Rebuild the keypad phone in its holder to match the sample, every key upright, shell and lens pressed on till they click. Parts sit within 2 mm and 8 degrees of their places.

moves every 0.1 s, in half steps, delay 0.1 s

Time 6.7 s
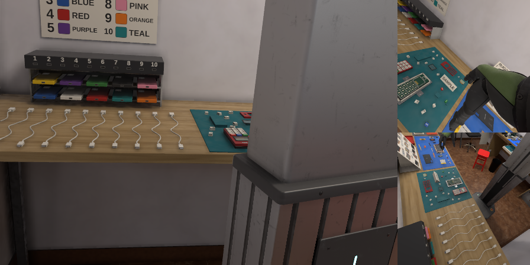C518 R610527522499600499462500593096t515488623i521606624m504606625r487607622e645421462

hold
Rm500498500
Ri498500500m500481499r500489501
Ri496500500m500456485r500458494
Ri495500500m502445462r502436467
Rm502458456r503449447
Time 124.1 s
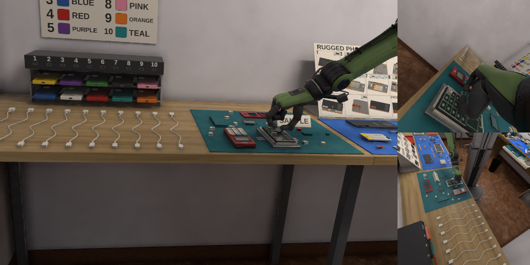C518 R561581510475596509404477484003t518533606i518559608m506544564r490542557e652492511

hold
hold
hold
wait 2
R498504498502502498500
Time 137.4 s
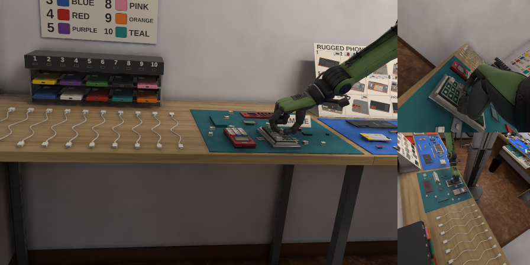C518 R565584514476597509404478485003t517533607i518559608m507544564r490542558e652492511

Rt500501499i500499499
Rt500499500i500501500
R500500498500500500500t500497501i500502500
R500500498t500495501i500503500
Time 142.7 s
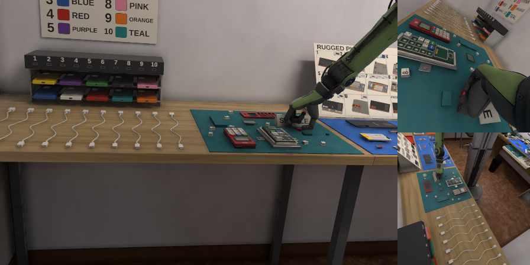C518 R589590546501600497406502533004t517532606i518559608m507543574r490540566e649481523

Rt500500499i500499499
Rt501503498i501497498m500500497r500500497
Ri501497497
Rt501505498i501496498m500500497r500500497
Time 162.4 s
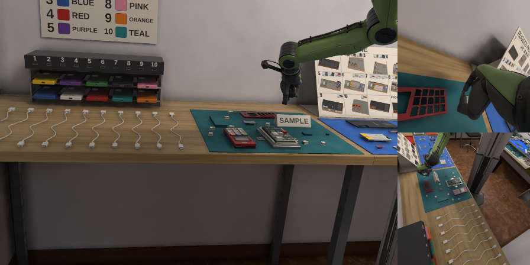C518 R585577582505600505542493591004t518533607i519559608m507544565r490543557e627501516

R476500460500536512500
R475502462500536512500
R474502460500536512500
R471500461500536512500
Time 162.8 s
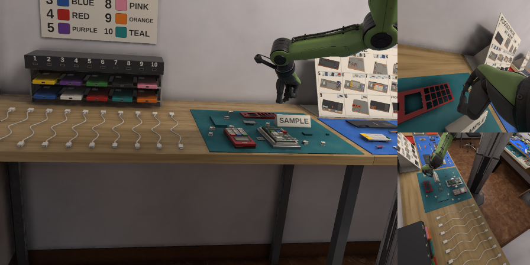C518 R580576573498600505565497576004t518533607i519559608m507544565r490543557e623505513

R471500461500536510500
R472500459500536510500
R472500457500536510500
R472500457500536510500
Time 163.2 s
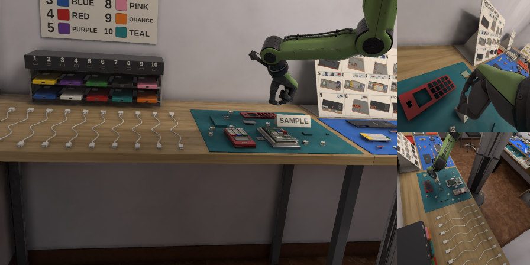C518 R572576563491599508585504553004t518533607i519559608m507544565r490543557e616511508

R472500459503536509500
R472500459503536509500
R472500457503536509500
R472502457501536506500
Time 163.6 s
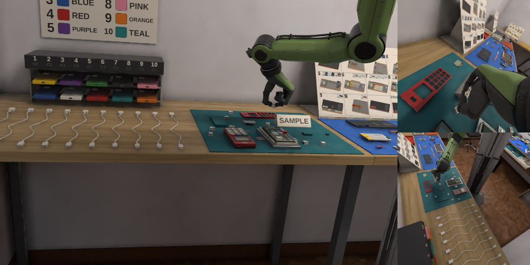C518 R567576555487598512595509531004t518533607i519559608m507544565r490543557e611514505

R472504457501536506500
R470510459501538504500
R475518464500534502500
R481526475498524500500
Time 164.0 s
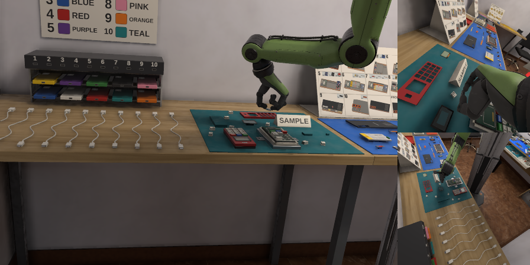C518 R561577547486597518599513504004t518533607i519559608m507544565r490543557e604517501

R488524484496514499500
R495514493
hold
hold
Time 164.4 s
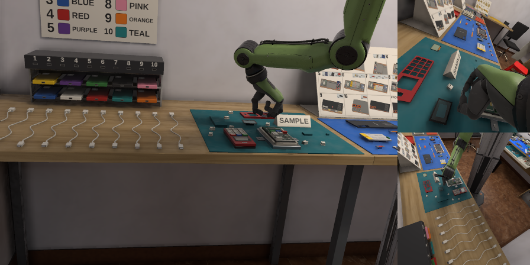C518 R558581543489598518599513492004t518533607i519559608m507544565r490543557e598518499

hold
B496500504
B483500515
B467499529
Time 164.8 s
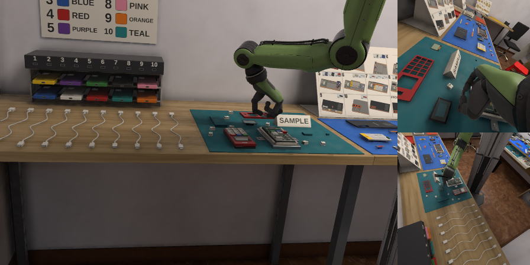C518 R558582542489598517599512493004t518533607i519559608m507544565r490543557e598518498

R505496497 B456499539
B455498539
R502498498 B462499534
B476499521
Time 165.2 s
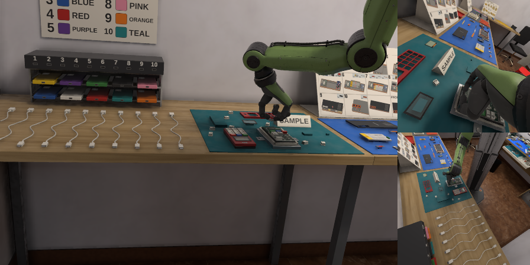C518 R562581530486598516599513504004t518533607i519559608m507544565r490543557e606518492

hold
R495504503
hold
hold
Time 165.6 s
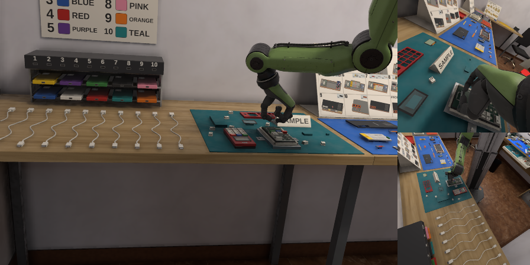C518 R562582528486598516599513506004t518533607i519559608m507544565r490543557e609518490

hold
hold
hold
hold
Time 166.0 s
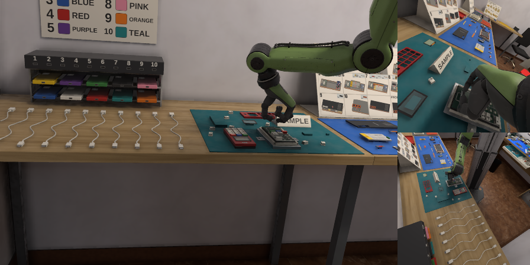C518 R563581528486598516599513506004t518533607i519559608m507544565r490543557e609518490

hold
hold
hold
R495502503498500498500
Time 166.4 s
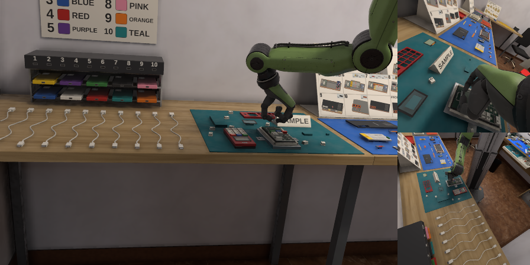C518 R563581528486598516599513506004t518533607i519559608m507544565r490543557e609518490

R491506507496500497500
R491508505i500495497
R496510501
R500510500
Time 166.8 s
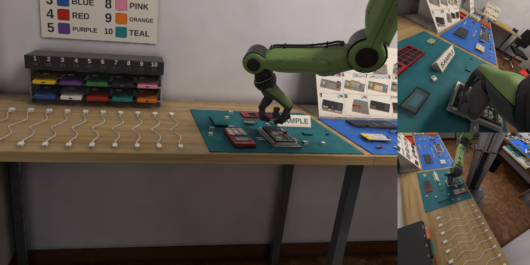C518 R561583529488598514599512506004t518532607i518559608m507544565r490543557e606518491

R502512498
R500510500500500500500
R500508500
R500504500500500500500
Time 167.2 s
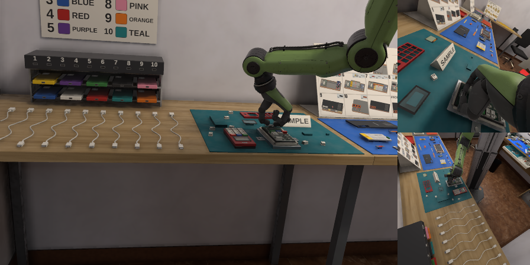C518 R562585529487598514599512506004t518532607i518559608m507544565r490543557e606518490

hold
R502500498
R503500496
hold
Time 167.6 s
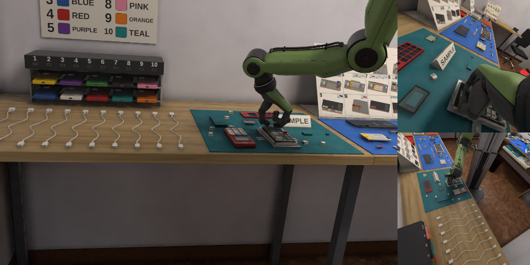C518 R562586529487598514599512506004t518532607i518559608m507544565r490543557e606518490

hold
Rt501501498i501496498
Rt500500499i500497499m500500501r500499501
Ri500498499
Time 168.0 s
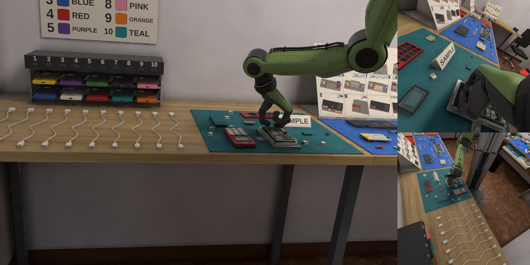C518 R562586529487598514599512506004t518532606i518559608m507544565r490543557e606518490

Rt499501500i500499500
Rt499500500i500501500m500500499r500501499
Rt500498500i500503500m500500499r500501499
Rt500496502i499504500
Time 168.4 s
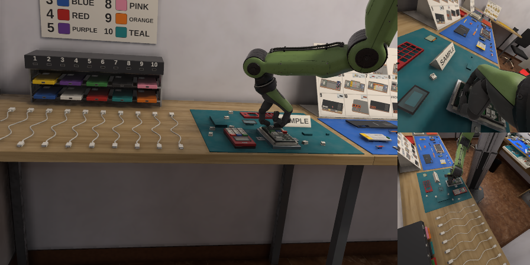C518 R562586529487598514599512506005t517532607i518559608m507544565r490543558e606518490

Rt500497500i499505500m500499504r500499503
Rm500500506r500498506
Rt500500499m500500506r500498507
Rm500500505
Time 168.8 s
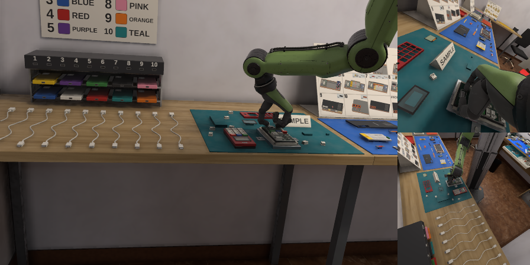C518 R562586529487598514599512506010t517529607i518565608m507544569r490541561e606518490

Rm500500504r500499503
hold
hold
R501484531499494494500t499492500i499508500
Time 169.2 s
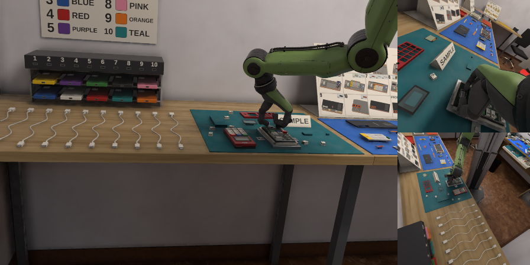C518 R562586529487598514599512506010t517529607i517565608m507544574r490540565e606518490

R503466563498488488500t497488501i498513500
R500456581496486485500t498489501
R499454587494486485500t499494500
R498450593494486487500
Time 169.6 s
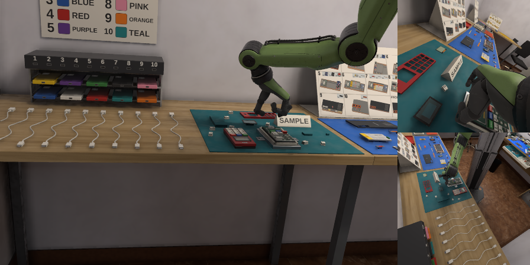C518 R562579542495599511599504514028t515517608i516577608m507544574r490540566e603515497

R500448595494486489500t501499499
R502448595491488491500
R504446598491490493500
R506444598490490497500
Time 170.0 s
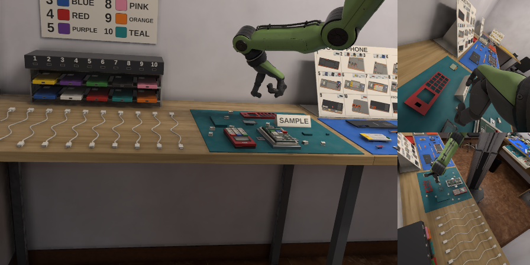C518 R563568562502600504597497523030t516516607i516578608m507544574r490540566e595506510

R508446594492490499500
R507456574496490501500
R507470550498492502500
R505484523
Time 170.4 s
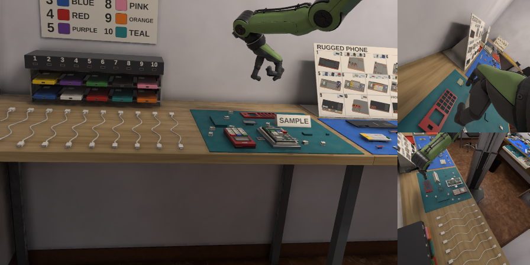C518 R564558580502600498595498530030t516516607i516578608m507544574r490540566e588495520

hold
hold
R498500498500500500500
hold
R500500500 B499500499
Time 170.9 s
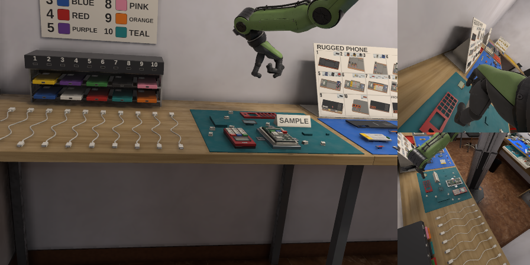C518 R564556582502600498595499531030t516516607i516578608m507544574r490540566e588493522

B494500489
B485500471
B477501453
R510498500 B475502446
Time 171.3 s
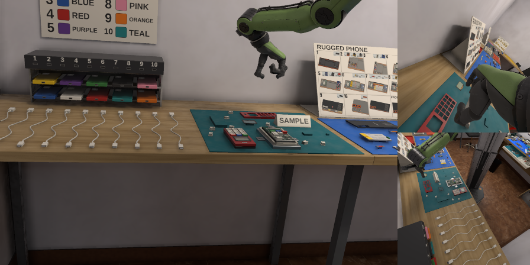C518 R570556582502600498596498529030t516516607i516578608m507544574r490540566e593493522

B479501454
B489501473
hold
R486502500
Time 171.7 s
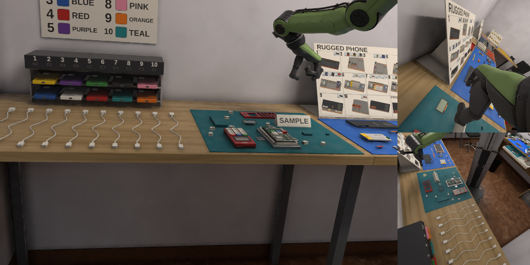C518 R600556583501600498598499517030t516516607i516578608m507544574r490540566e614493520

hold
hold
hold
hold
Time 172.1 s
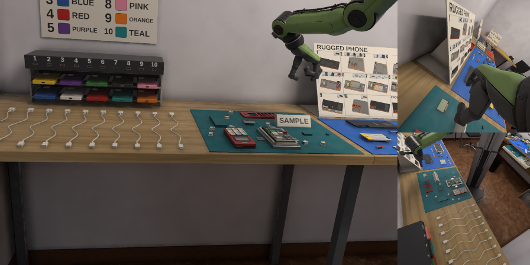C518 R599556583502600498599499517030t516516607i516578608m507544574r490540566e613493520

hold
hold
R500506500e500506500
R502518498e500520500
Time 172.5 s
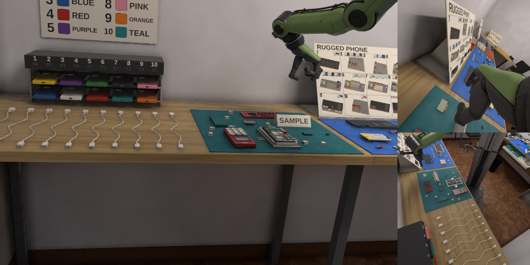C518 R598556583502600498598499517030t516516607i516578608m507544574r490540566e613493520

R500534498e500534500
R498546500e498542500
R498556502e496544499
R500552502e498544500
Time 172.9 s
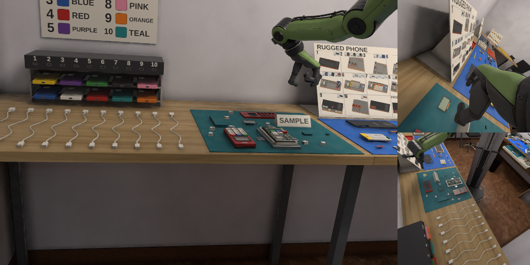C518 R599563583501600498598499517030t516516607i516578608m507544574r490540566e613500520

R500546500e500544500
R500544500e500544500
R500544500e500544500
R498544500e500544500
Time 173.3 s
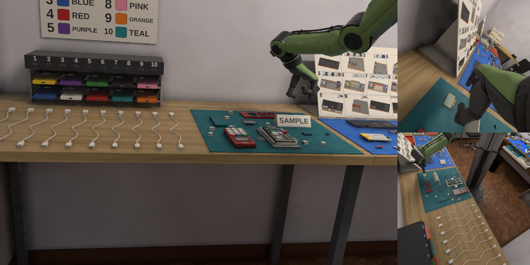C518 R599575583501600498598499517030t516516607i516578608m507544574r490540566e613512520

R498546500e500544500
R500542500e500544500
R500532500e504542501
R500520500e504530501
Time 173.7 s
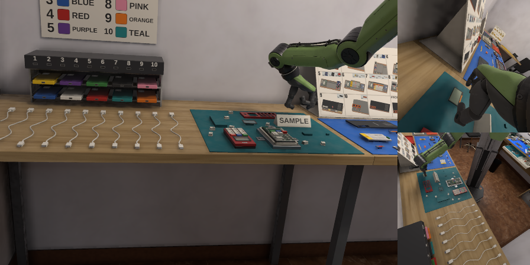C518 R598584583501600498598499517030t516516607i516578608m507544574r490540566e613520520

hold
hold
hold
hold
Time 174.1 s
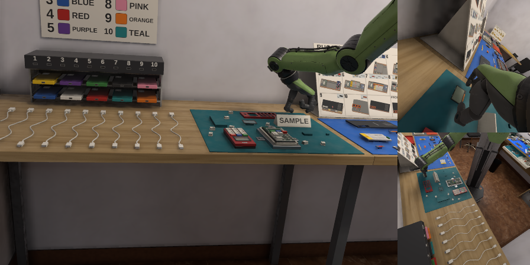C518 R599586583502600498598499517030t516516607i516578608m507544574r490540566e613523520

hold
R500500500
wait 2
R500468500500500498500
R500438500501500494500
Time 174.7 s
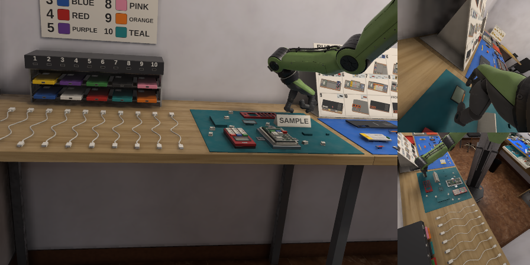C518 R599586583502600498598499517030t516516607i516578608m507544574r490540566e613523520

R500434500
R500450498499500496500
R498472498
hold
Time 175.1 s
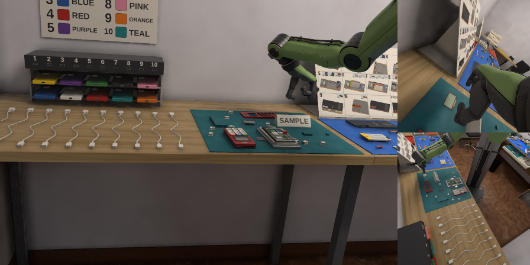C518 R599573583505600498598495517030t516516607i516578608m507544574r490540566e616522522

hold
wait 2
Ri500501500
Rt514507504i500507502m499500506r500500502
Rt538525502i501529507m498510532r500499515
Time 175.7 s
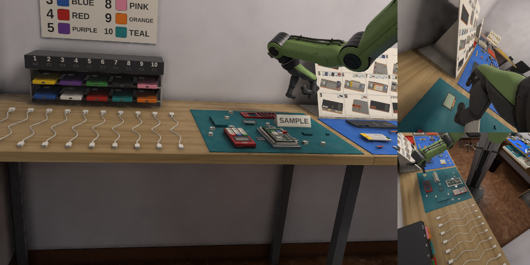C518 R598573583505600498598495517030t517516607i516579608m507544574r490540566e616522522

Rt551546491i503552498m497553551r497525547
Rt540561475i507553487m498597529r494576548
Rt509563466i509534484m500598495r493598519
Rt488546473i508515489m501560476r495582484
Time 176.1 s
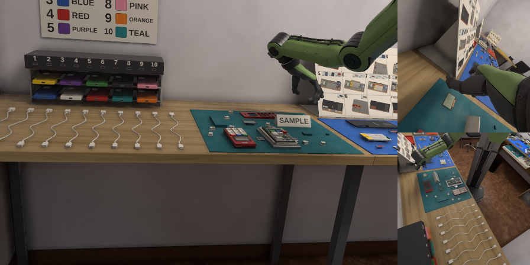C518 R598573583505600498598495517042t574568595i520634605m503615625r485585621e616522522

Rt486525483i504502498m501511492r499530485
Rt492505498i498488511m500492506r500506494
Rt496486510i491460526m499457520r501476514
Rt488470515i491430527m500415501r504429510
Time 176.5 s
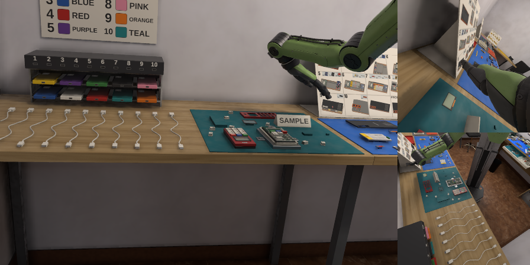C518 R598573583505600498598495517022t560601575i524635606m504642612r483637605e616522522

Rt476459509i495423514m502409465r507406476
Rt468457497i500443501m503441454r506429449
Rt476470494i501473496
Rt485483494r501497479
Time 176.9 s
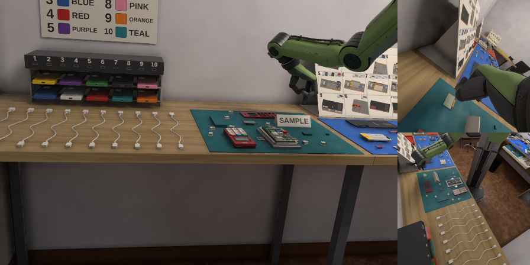C518 R598573583505600498598495517000t532556585i517553626m506545584r490540578e616522522

Rt493496495m500499494r500500495
R498500498500498500500t497498498i500497499m500500495r500500498
R493500491498488500500t499499499m500500496
R486502484496478499500t499499499
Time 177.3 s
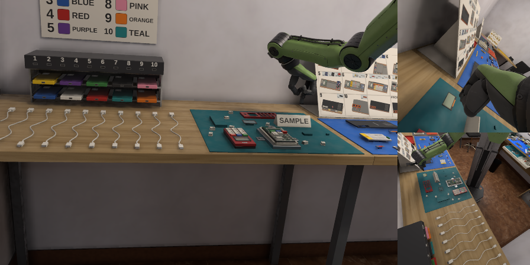C518 R598573582505600498598495519000t522545581i517548625m506544575r490540566e616522522

R481502477496470499500
R478502474496464501500i500501500
R476502470496462501500
R474502468494464501500
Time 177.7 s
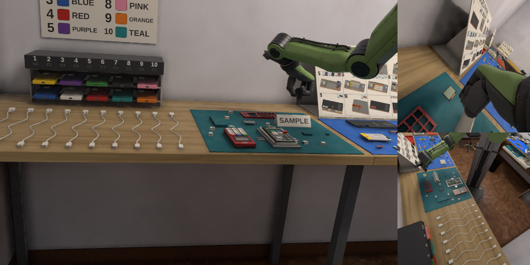C518 R594573577506600496591496542000t521544580i517546624m506544575r490540566e621526519

R473504466494464501500i500502501
R471504463495464503500i500502501
R471504461495464503500
R470504459495464503500
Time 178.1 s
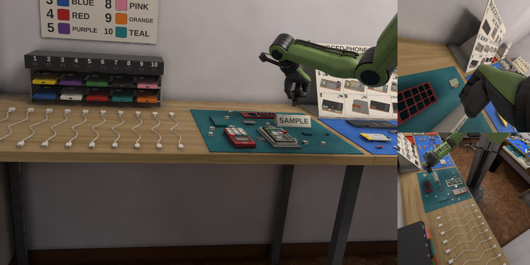C518 R589574570506600494576499565000t521544580i518547624m506544575r490540566e626530515

R470504459495462503500
R469504461495464505500
R467504461497464506500
R464506456497464506500
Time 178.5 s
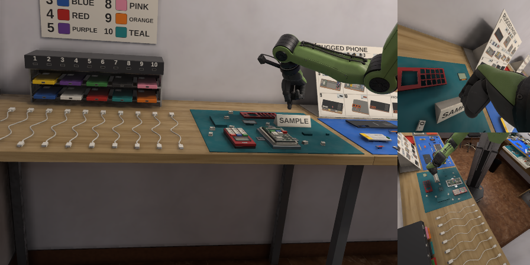C518 R582575560505600493553504585000t521544580i518548625m506544575r490540566e631535509

R466506455495464505500
R468506457497464506500
R468506457497462506500
R468504455497462506500
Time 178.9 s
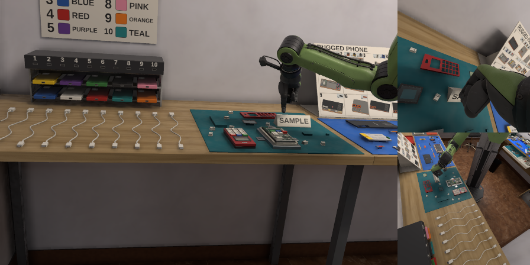C518 R576576551503600491527507596000t521544580i518548625m506544575r490540566e634539504

R469504453497464506500
R467506453497464506500
R467506453499464506500
R467506453499464506500
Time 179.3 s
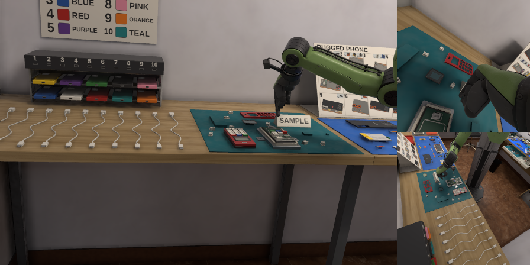C518 R570577543502600491503509600000t521544580i518548625m506544575r490540566e636541499

R465506452499464508500
R465508450499464508500
R468508455501468508500
R473504462501474506500
